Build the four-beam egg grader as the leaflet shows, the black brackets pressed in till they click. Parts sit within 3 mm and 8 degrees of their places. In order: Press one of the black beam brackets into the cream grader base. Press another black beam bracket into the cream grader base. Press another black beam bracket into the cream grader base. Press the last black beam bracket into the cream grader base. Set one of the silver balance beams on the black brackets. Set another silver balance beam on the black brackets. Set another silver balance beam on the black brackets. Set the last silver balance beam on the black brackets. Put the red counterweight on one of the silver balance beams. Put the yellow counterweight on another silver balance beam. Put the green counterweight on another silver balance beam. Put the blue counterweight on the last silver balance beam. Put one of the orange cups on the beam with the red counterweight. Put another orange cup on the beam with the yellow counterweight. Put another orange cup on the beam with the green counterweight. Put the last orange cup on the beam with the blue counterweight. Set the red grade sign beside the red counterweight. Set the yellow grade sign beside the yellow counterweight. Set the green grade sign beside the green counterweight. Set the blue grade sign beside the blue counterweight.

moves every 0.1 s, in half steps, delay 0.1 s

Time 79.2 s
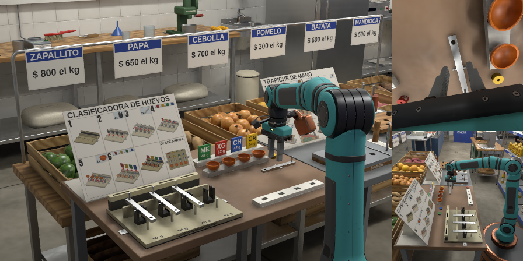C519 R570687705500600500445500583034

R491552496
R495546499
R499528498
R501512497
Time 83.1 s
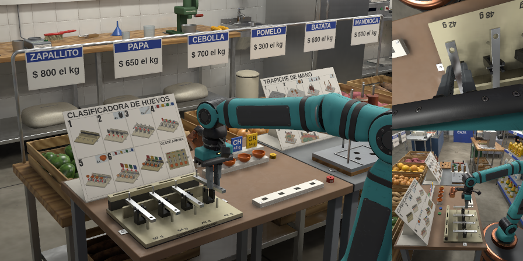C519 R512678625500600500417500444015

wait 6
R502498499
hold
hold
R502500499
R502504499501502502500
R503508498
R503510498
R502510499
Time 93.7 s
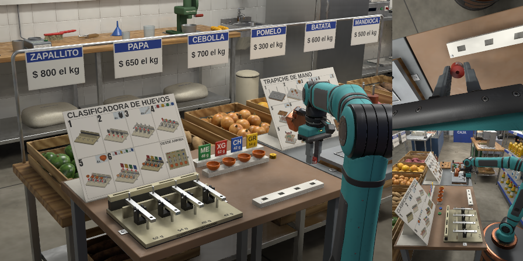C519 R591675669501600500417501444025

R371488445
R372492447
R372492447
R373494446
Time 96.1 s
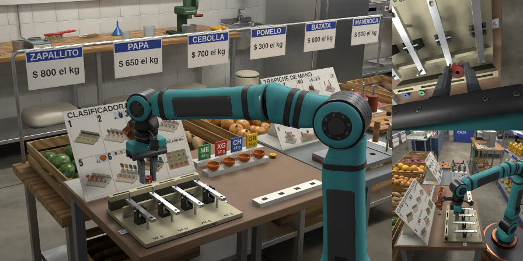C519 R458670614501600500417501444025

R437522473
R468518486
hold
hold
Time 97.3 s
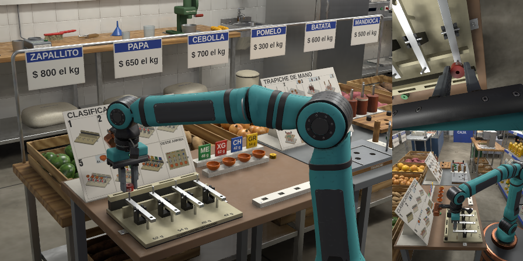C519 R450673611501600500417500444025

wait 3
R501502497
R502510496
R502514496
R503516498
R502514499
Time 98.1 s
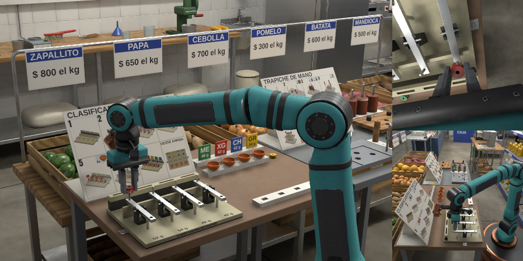C519 R449675611501600500417500444025

R502514499
R502514499
R503514498
R502514499
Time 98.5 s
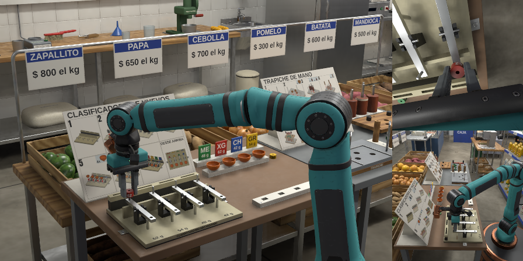C519 R449678611501600500417500444025

R502512499
R502508499
hold
hold
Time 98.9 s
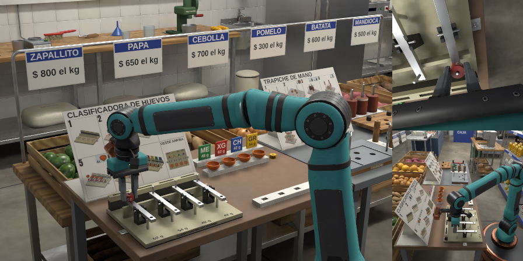C519 R449681611501600500417500444025

hold
R503496501500500500521
hold
hold
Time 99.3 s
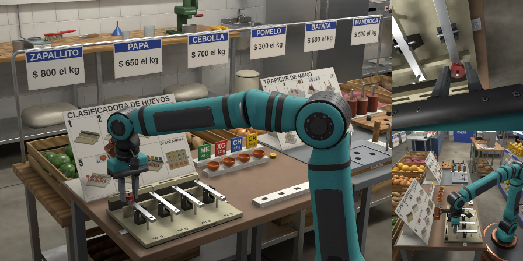C519 R449681611501600500417500444046

R503498498
R503494498
R504470500
R508442505
R524412520
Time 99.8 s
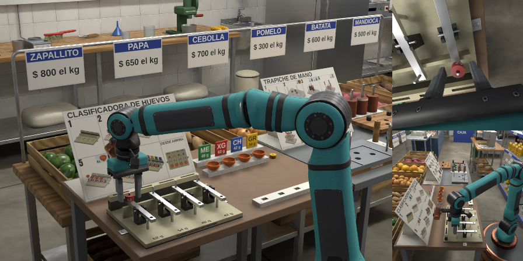C519 R450679611501600500417501444046

R543400539500498500500
R567414564500492500500
R584440580500488500500
R596468592500482500500
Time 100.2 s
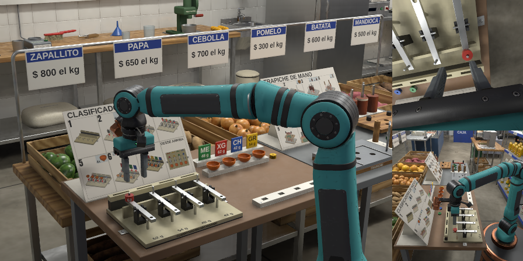C519 R457663618500600500418500442046

R600486596500478500500
R603500599500474500500
R603508599502474499500
R603510599502474499500
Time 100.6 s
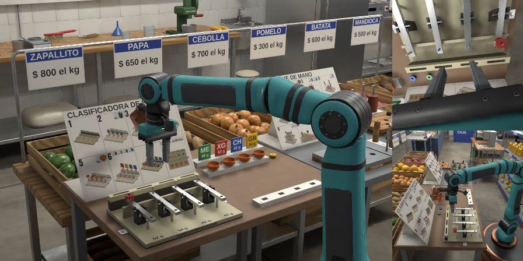C519 R474661635500600499427499432046

R602512597502474499500
R602510597503472501500
R603510599503472501500
R603510599502472499500
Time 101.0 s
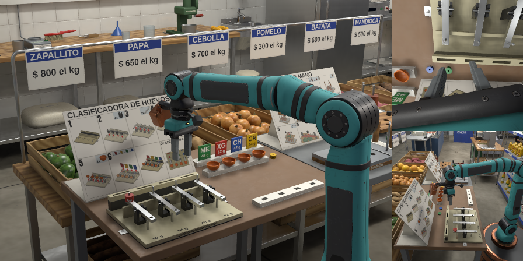C519 R491663652500600499439499421046

R603512599502474499500
R600512598502474499500
R603512599502474499500
R603512599502472499500
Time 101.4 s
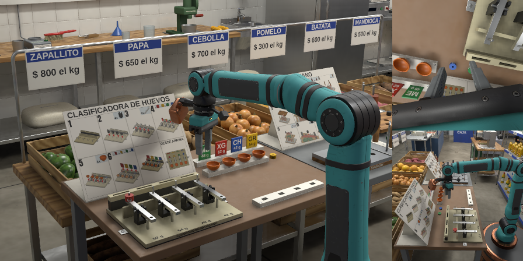C519 R509665670499600499452499412046

R603512599502472499500
R602512597502474499500
R600512598502474499500
R600512598502474499500
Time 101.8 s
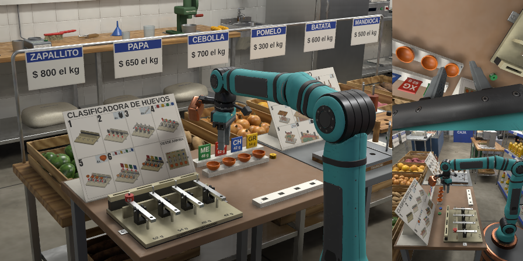C519 R526667687499600499467499406046

R600512598502472499500
R603510599501472497500
R603512599501472497500
R602514597502474499500
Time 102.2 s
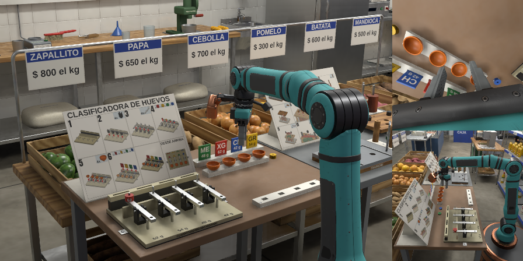C519 R544670705500600499483499401046

R599518597502474499500
R598526595502476499500
R594538593501478497500
R585558582502484499500
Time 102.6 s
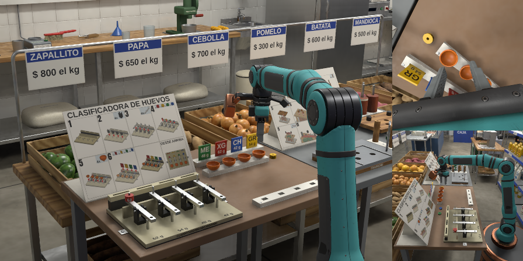C519 R561673722499600500499500400046

R569574568502488499500
R545578543
R522566521
R509538506
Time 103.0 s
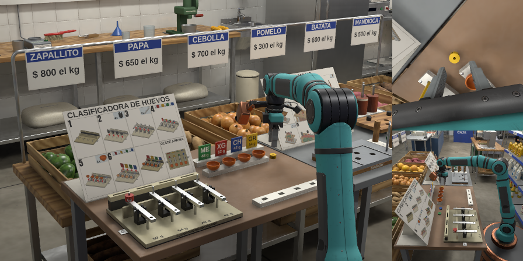C519 R573686733499600499506500400046

R502514499
hold
hold
hold
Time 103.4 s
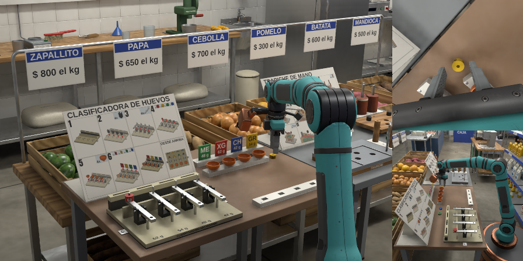C519 R573690734500600500506500400046

hold
hold
R498496497
R495496496
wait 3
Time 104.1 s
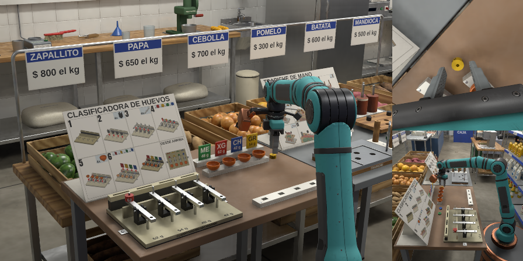C519 R573690733500600500506500400046

R499514498500498500489
R499528498
R499538498
R498532497
R498520497
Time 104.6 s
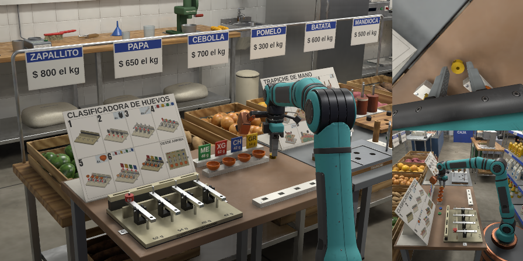C519 R573694734500600500507500400035

hold
hold
hold
R499496498500500500480
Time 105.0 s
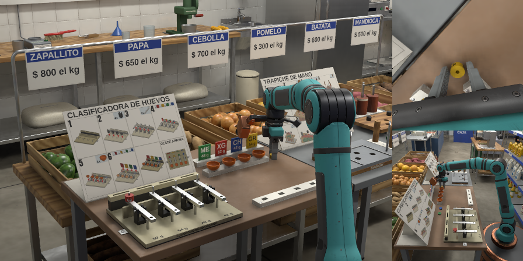C519 R572697733500600500507500400035

hold
hold
hold
R501492497
R498470497
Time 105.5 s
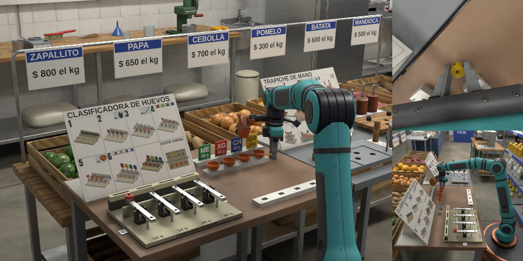C519 R572696734500600500507500400025

R496440493
R485406483
R474386469500504500500
R453386449500508500500
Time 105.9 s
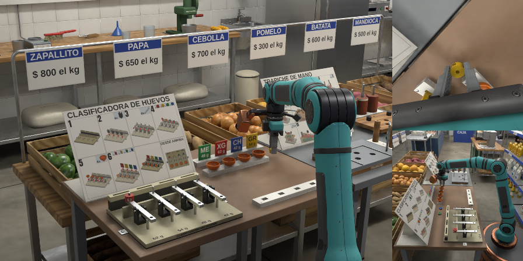C519 R571686732500600500507500400025

R434402430500512500500
R417432414500516500500
R409456405500518500500
R405478398500522500500
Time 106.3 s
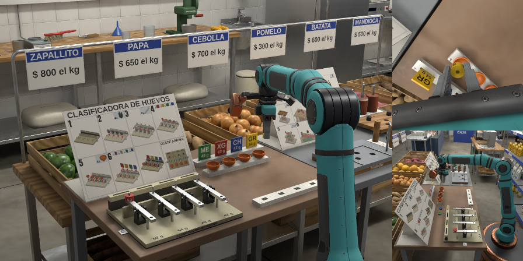C519 R560670720500600500499500400025

R403490398498522501500
R403498395498524501500
R404500397498522501500
R403502395501524502500
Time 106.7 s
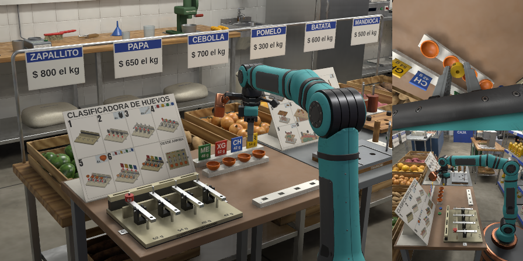C519 R543669703501600500485500401025

R403502398501522502500
R403502398501524502500
R403502398498522501500
R404500397498524501500
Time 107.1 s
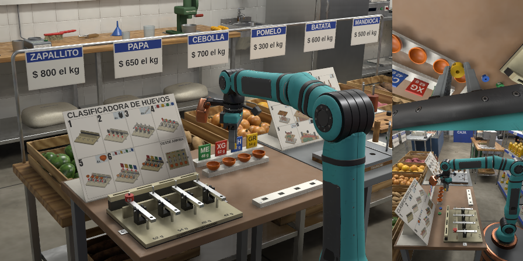C519 R526670685501600501471501404025

R404500397498522501500
R404500397499524503500
R403502398499524503500
R403502398499524503500
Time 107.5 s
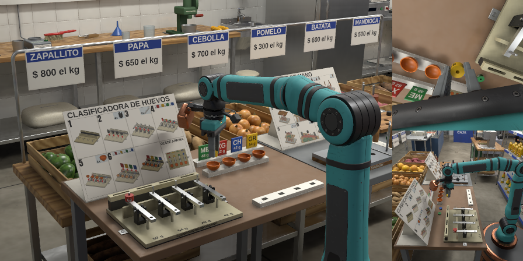C519 R509670667501600500458500409025

R403502398498522501500
R404502397498522501500
R404502397498522501500
R404502397499522503500
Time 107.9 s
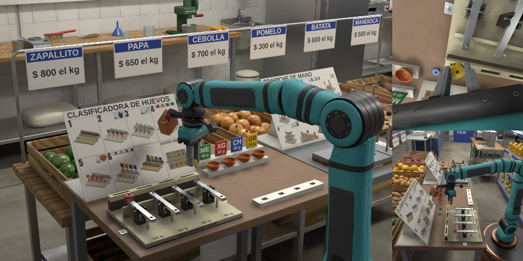C519 R492671649501600500446500416025

R403500398499522503500
R404502399498518501500
R409504405498512501500
R426506421498506501500
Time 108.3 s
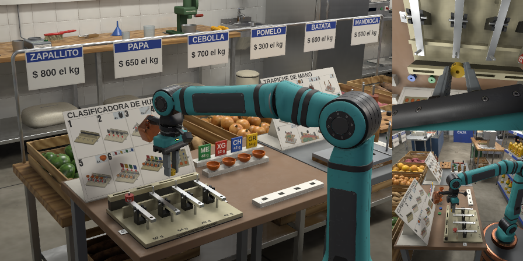C519 R475672631501600500436500423025

R447508441
R470504467
hold
hold
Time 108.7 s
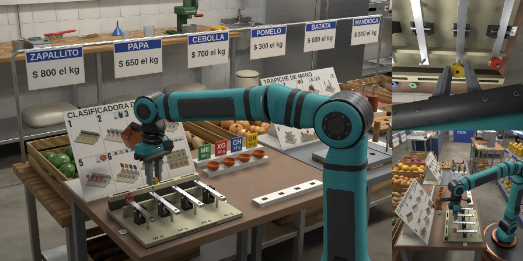C519 R466673622500600500434500425025

hold
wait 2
R504498500
R505498501
hold
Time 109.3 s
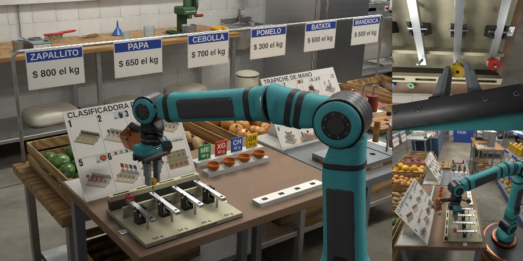C519 R466673622500600500434500425025

hold
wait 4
R503504498
R503510498
R503514498
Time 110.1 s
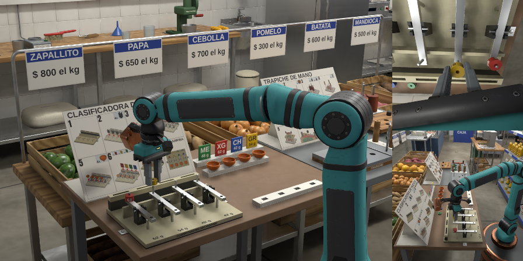C519 R466674622500600500434500425025

R502514499
R502514499
R502514499
R502514499
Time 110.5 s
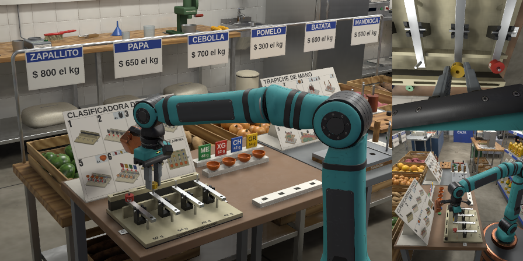C519 R466677622500600499434500425025

R502514499
R503516498
R503514498
R503508498
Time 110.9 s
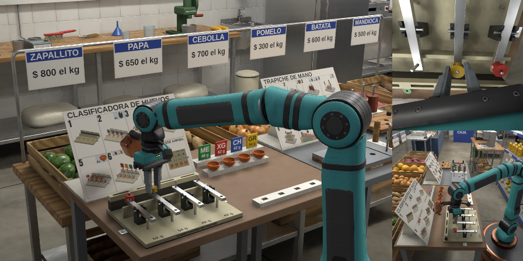C519 R466680622500600499434500425025

hold
hold
hold
R503498501500502500521
hold
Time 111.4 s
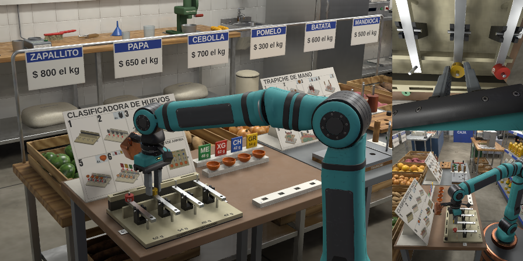C519 R466681622500600500434500425025

hold
hold
R502484499
R503462501
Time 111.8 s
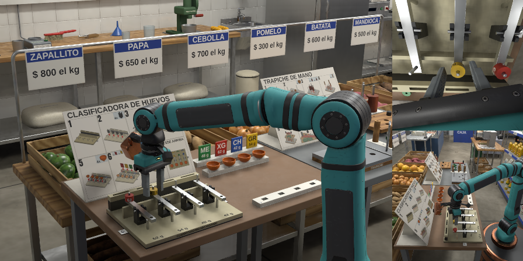C519 R466681622500600499434500425046

R507436512501494502500
R515420533500482500500
R525428560500464500500
R531458586500442500500
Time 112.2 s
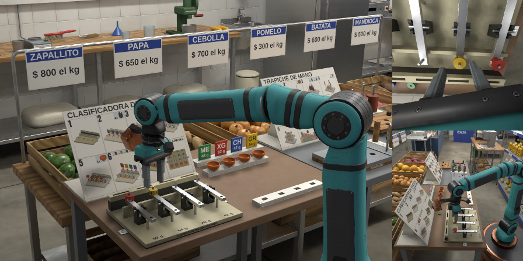C519 R467671625500600500438500421046

R539490603500428500500
R542508611502420499500
R543516612502418499500
R543516612503418501500
